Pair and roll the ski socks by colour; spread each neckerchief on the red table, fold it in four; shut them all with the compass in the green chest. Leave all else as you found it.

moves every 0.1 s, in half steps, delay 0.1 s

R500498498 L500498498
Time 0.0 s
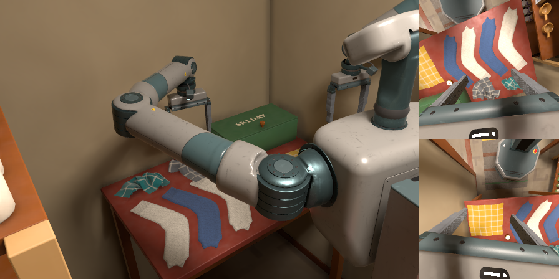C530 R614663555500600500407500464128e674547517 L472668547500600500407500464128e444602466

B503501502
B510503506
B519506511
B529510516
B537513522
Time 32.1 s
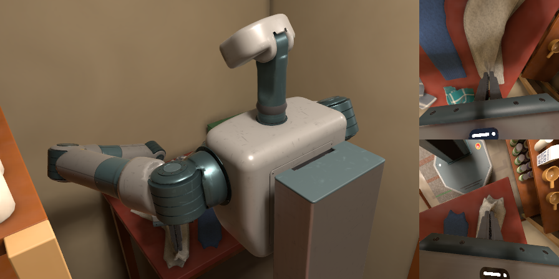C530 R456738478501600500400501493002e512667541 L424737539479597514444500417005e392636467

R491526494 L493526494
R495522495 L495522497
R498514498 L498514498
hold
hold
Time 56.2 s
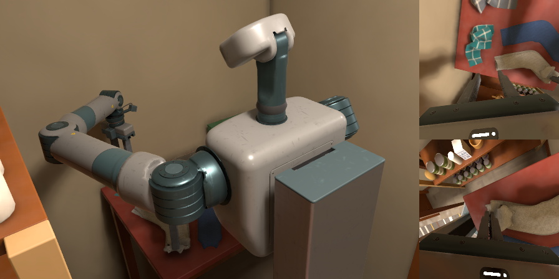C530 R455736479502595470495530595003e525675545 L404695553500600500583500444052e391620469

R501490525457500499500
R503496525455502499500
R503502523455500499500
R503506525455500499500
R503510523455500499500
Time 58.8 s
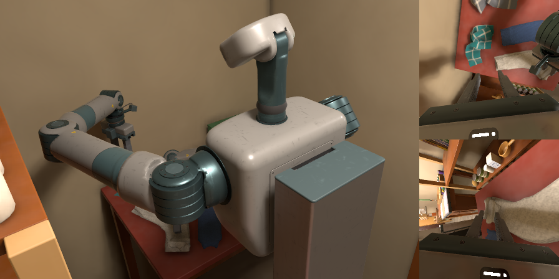C530 R455734495504564423497577564032e537682547 L404695553500600500583500444052e391619469

R501472513530500502500
R502476511532500503504
R502482502533500501500
R501486494534500501505
R502488482536500502500
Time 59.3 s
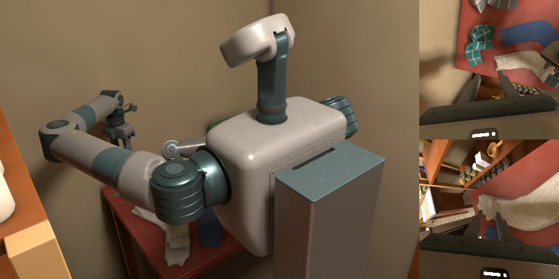C530 R455728497503579438496562579039e537675552 L404695553500600500583500444052e391619469

R502490474540500503505
R504492464543500501500
R505492458545500501505
R504492454545500501500
R503492456545500501504
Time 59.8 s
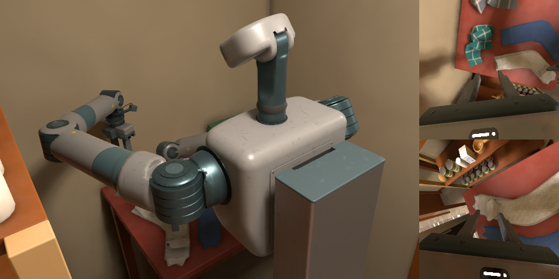C530 R455727493502592460496540592054e530669553 L404695553500600500583500444052e391619469

R503494458542500503500
R503494460540500503500
R504494464534500501500
R504494470528500502500
R504496480
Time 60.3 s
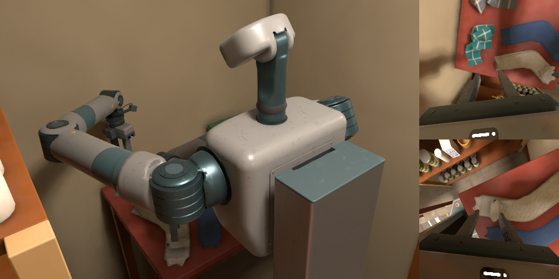C530 R455726484500600492495508600058e516664547 L404695553500600500583500444052e391619469

R504498491508498500503
hold
hold
R502498498500500500500
hold
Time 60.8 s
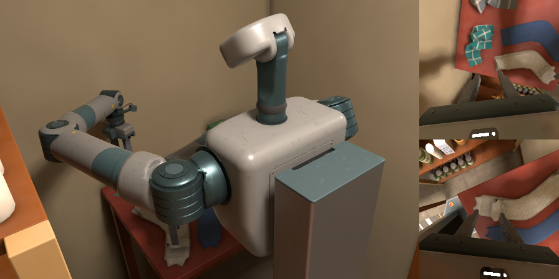C530 R456726481500600500495500600061e512662544 L404695553500600500583500444052e391619469

hold
hold
R502508492500500500496
R499520484500500500490
R500532473
R500538469500500500495
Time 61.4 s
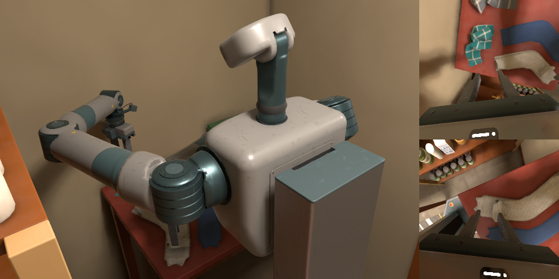C530 R455728480500600500495500600051e512663543 L404695553500600500583500444052e391619469

R501542466
R499542467500500502496
R499542467
R500542469
R501538478
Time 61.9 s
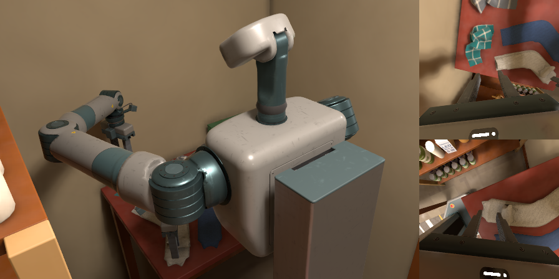C530 R455736473500600500495500600042e510669538 L404695553500600500583500444052e391619469

R502534482
R500526490
R501522494500500500497
R502518498500500500497
R502514498
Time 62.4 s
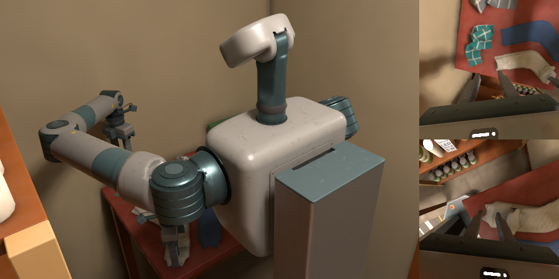C530 R454743470500600500495500600039e510673534 L404695553500600500583500444052e391619469

hold
hold
hold
R503500505500500500497
R503500507
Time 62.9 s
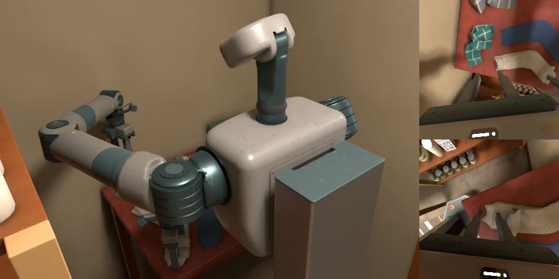C530 R454744470500600500495500600039e510674534 L404695553500600500583500444052e391619469

R502500511500500500496
R501498513500500500490
R502498511
R502498509500500500495
R503500507
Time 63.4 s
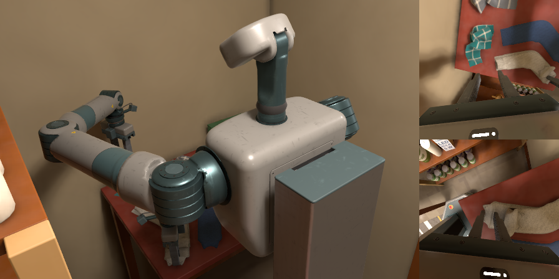C530 R454744473500600500495500600020e511673535 L404695553500600500583500444052e391619469

R503500507500500500495
R502500509
R502498509500500502494
R502498509
R503498507
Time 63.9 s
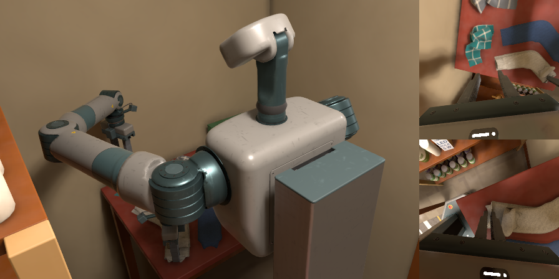C530 R454744474500600500495500600009e511673536 L404695553500600500583500444052e391619469

hold
hold
R502500500500500500497
hold
hold
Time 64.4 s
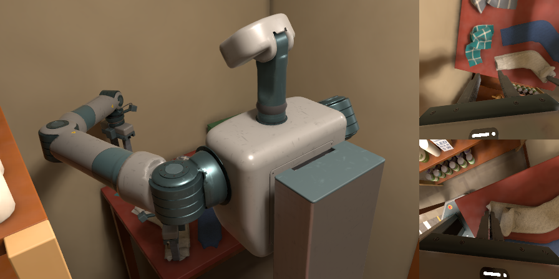C530 R454744475500600500495500600004e512673537 L404695553500600500583500444052e391619469

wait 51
R502490500494500499500
R502480502488500499500
R503470507482500500500
R502464509478500499500
R502466511476500499500
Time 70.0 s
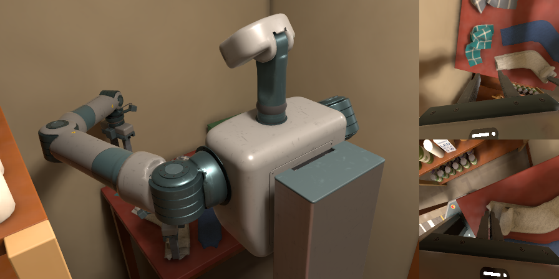C530 R454742475500600494495506600004e514672539 L404695553500600500583500444052e391619469

R501466513472500498500
R502472519469500500500
R503474525466500499500
R503478533462500498500
R502480539457500499500
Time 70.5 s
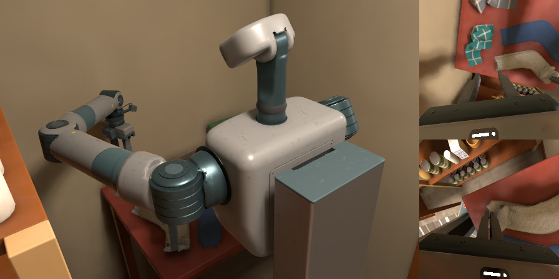C530 R454736479502597475495525597004e522672545 L404695553500600500583500444052e391619469

R501484541457500499500
R503488544457502499500
R501492541459502499500
R502498539459502499500
R503502535461500500500
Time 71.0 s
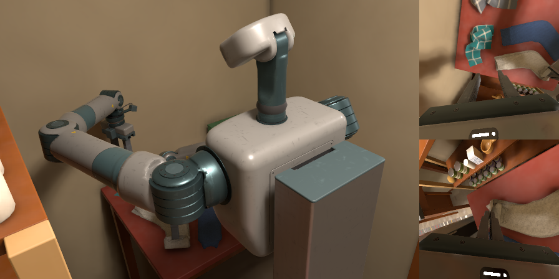C530 R454733486503587450496550586004e533675550 L404695553500600500583500444052e391619469

R503504535464500498500
R501506531469500500500
R502508529474500498500
R501510525482500500500
R501512523
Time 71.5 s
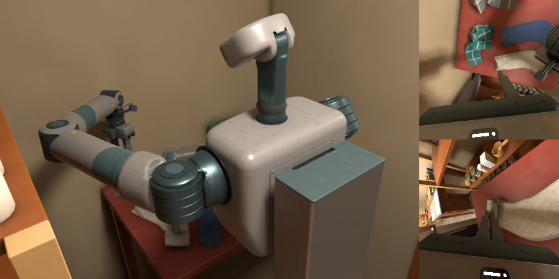C530 R454734495503569428497572569004e536679549 L404695553500600500583500444052e391619469

R502512521494500501500
R502514519
R502514517
R501512513498500500500
R500506508
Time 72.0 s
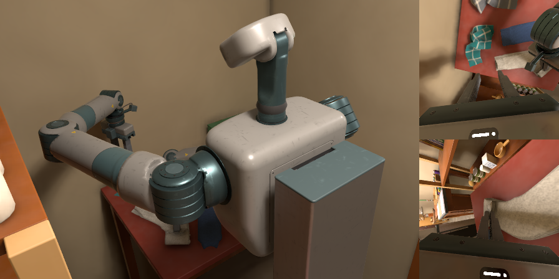C530 R454737499504565424497576565004e536680548 L404695553500600500583500444052e391619469

hold
R502500500
hold
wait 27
R502496500502500500505
R502496502504500501512
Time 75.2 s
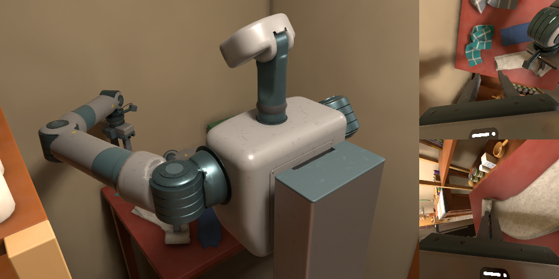C530 R454738500504564423497577564004e535680547 L404695553500600500583500444052e391619469

R501494504
R503496507506500501500
R501496513508500500500
R502498521512500501500
R500500529516500499500
